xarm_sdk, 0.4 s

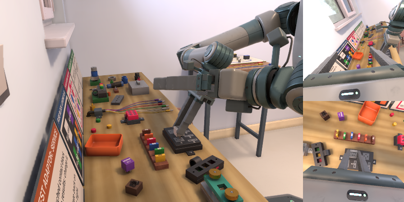R 609 46 69, 48 5 -87, 11 -99 0, 27. L 654 245 271, 53 -82 -20, -83 -47 -31, 128. Camera 794 761 435, -13 -93 -34, -99 15 -3
right.set_servo_cartesian([608.7, 46.3, 68.8, 179.9, -29.0, 6.2])
right.set_gripper_position(179)
left.set_servo_cartesian([654.0, 245.2, 271.0, -123.9, -68.4, -114.9])
left.set_gripper_position(850)

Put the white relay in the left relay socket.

right.set_servo_cartesian([608.2, 46.4, 53.0, 180.2, -29.1, 6.1])
right.set_gripper_position(113)
left.set_servo_cartesian([653.9, 245.2, 271.1, -123.8, -68.3, -115.0])
